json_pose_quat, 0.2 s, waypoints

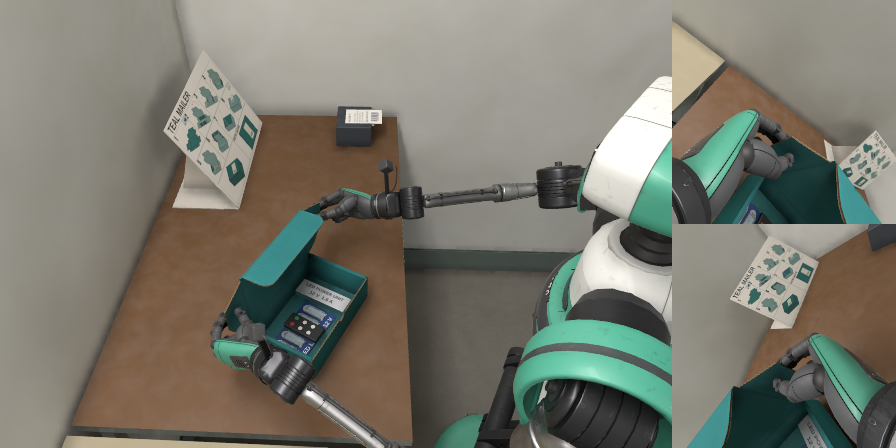R 626 -144 174, 61 76 -21, 71 -65 -27, 8, tips 15 34 125, 24 54 126, 6 61 126, -10 40 66, -21 39 60. L 631 173 171, 59 -78 -21, -73 -63 28, 3, tips 15 -37 124, 23 -52 124, 7 -57 125, -10 -40 65, -22 -39 58. Base. Camera 148 605 1028, 35 -61 -71, -88 -48 -2
{"right": {"position": [0.626, -0.144, 0.174], "rotation": [0.347, -0.743, -0.234, -0.522], "gripper": 0.008, "thumb": [0.015, 0.034, 0.125], "index": [0.024, 0.054, 0.126], "middle": [0.006, 0.061, 0.126], "ring": [-0.010, 0.040, 0.066], "little": [-0.021, 0.039, 0.060]}, "left": {"position": [0.631, 0.173, 0.171], "rotation": [0.359, 0.738, -0.242, 0.517], "gripper": 0.003, "thumb": [0.015, -0.037, 0.124], "index": [0.023, -0.052, 0.124], "middle": [0.007, -0.057, 0.125], "ring": [-0.010, -0.040, 0.065], "little": [-0.022, -0.039, 0.058]}, "base": [0.000, 0.000, 0.000]}

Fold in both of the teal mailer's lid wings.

{"right": {"rotation": [0.346, -0.743, -0.234, -0.522], "gripper": 0.000, "thumb": [0.017, 0.055, 0.117], "index": [0.021, 0.044, 0.121], "middle": [0.005, 0.050, 0.121], "ring": [-0.010, 0.040, 0.063], "little": [-0.021, 0.039, 0.057]}, "left": {"position": [0.631, 0.174, 0.171], "rotation": [0.358, 0.739, -0.241, 0.517], "gripper": 0.000, "thumb": [0.019, -0.062, 0.112], "index": [0.021, -0.042, 0.120], "middle": [0.005, -0.043, 0.118], "ring": [-0.010, -0.040, 0.062], "little": [-0.020, -0.039, 0.056]}}
